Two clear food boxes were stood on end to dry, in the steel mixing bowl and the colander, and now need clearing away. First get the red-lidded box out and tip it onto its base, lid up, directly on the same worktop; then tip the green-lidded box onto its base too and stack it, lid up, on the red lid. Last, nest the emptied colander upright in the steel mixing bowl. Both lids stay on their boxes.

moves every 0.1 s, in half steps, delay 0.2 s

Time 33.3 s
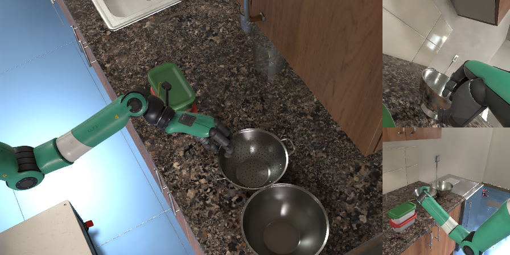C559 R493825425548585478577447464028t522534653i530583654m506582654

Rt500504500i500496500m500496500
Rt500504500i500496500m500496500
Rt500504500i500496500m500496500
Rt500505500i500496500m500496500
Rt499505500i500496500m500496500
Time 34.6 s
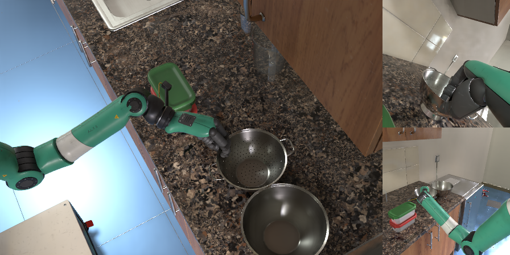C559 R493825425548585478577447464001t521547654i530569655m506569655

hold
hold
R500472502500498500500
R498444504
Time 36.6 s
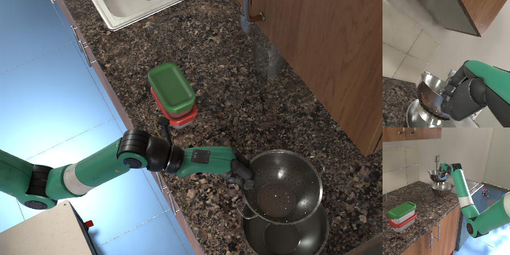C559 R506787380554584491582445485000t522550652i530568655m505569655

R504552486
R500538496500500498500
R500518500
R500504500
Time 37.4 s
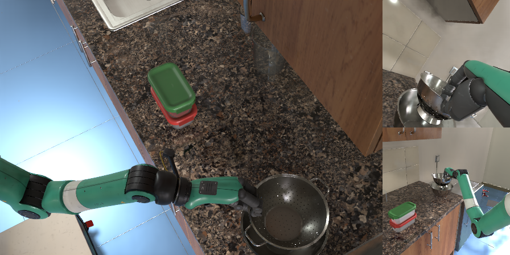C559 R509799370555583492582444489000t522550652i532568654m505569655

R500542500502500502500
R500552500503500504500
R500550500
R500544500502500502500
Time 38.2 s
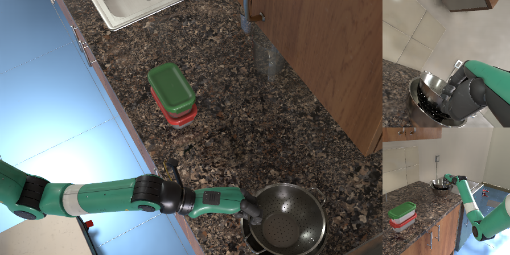C559 R509814370552585494584448487000t522550652i532568654m505569655

hold
hold
hold
hold
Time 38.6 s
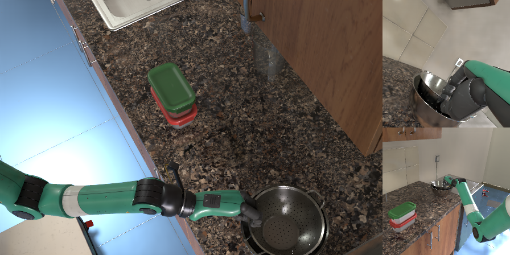C559 R509817370552585494584448487000t522550652i532568654m505569654

R500496500500500500500t502520493i498486494m501491496
R500492500t500507498i499495498m500497499
R500490500t500499500i500501500m500501500
R500490500t500500499i501500500
R500490500t500499500i501500500m500500499
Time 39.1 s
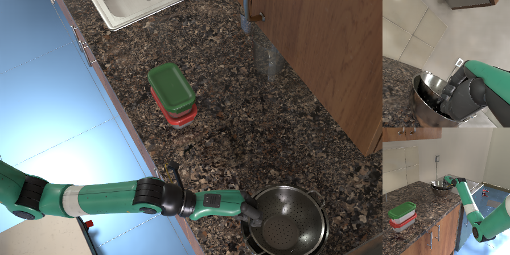C559 R509816370551586495585448487000t522549653i531569654m505570655

R500490500t500501499
R500490500t500499500i500502500m500503500
R498488500t500498499i499502499
R498488500t500491500i499509499m500508500
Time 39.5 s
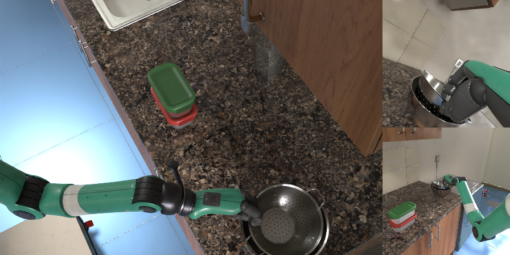C559 R509815370552585494584448487003t522547653i532571655m505571654

R500488500t500495500i499503500m500502500
R500488500t500491500i499507500m500506500
R500490500t500490500i499509500m500509500
R500494500t500488500i499511500m500512500
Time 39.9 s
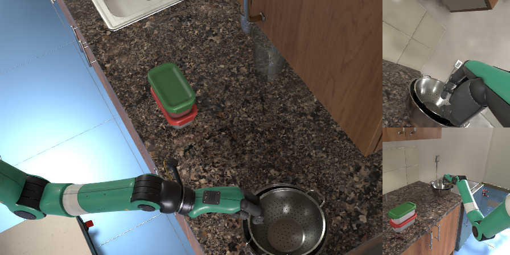C559 R509812370552585494584448487016t522540653i531577654m505577654

hold
hold
hold
R498474500t500498500i500502500m501502500
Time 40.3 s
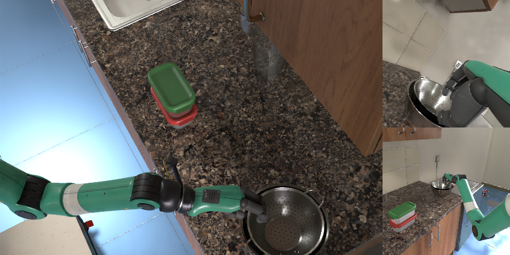C559 R509811370552585494584448487037t521529653i530587654m505587654

R492446501t500497500i500503500m501503500
R469432504t500492501i500508500m500508500
R447430508t500487501i500513500m500512500
R439438509t500484500i500516500m500516500
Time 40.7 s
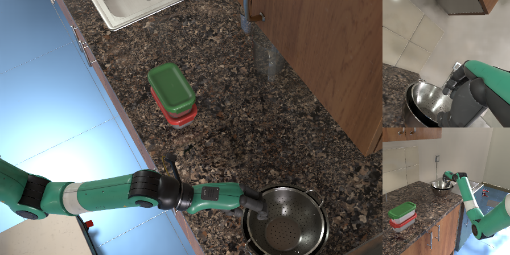C559 R508805370552585494584448487042t521527653i530589654m506590654

R445452507t500482500i500518500m500517500
R457466507t500482500i500518500m500518500
R469476504t500482500i500518500m500518500
R484488502t500484499m500516500
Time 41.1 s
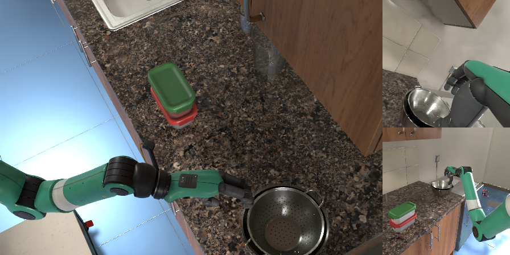C559 R496791372552585494584447487076t521510653i530607655m506607655

hold
Ri500504499
hold
hold
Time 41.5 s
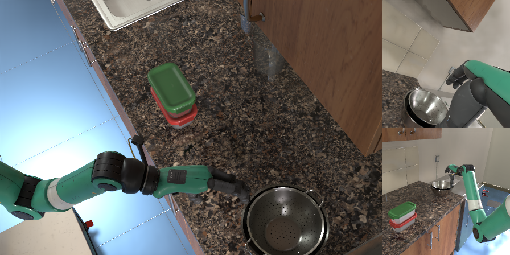C559 R492788373552585494584448487116t521489653i530625655m506627655

hold
hold
hold
hold
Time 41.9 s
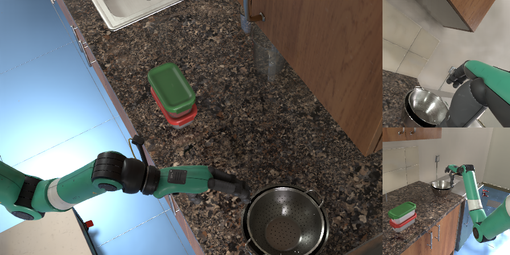C559 R492788373552585494584448487119t521488652i530628654m506628655

hold
hold
hold
hold
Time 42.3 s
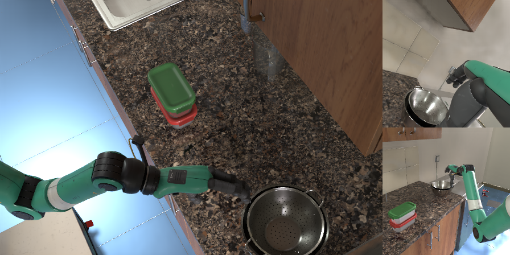C559 R492788373552585494584448487119t521488652i530628654m506628655

done
